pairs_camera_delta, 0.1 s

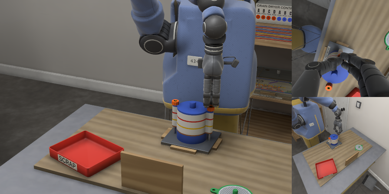R 226 14 1655, 1 91 40, -13 40 -91, 0, tips 0 -5 171, 15 8 175, -15 13 177. Base. Camera 874, -1 -91 -41

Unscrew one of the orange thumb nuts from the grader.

position x=+1 y=+0 z=+1 rotation rx=+0.1 ry=+0.0 rz=-0.1 grip=+1 thumb thumb_x=+0 thumb_y=-6 thumb_z=+2 index index_x=+0 index_y=+5 index_z=+1 middle middle_x=+0 middle_y=-2 middle_z=-2 | base forward=+0 left=+0 turn_left=+0.0
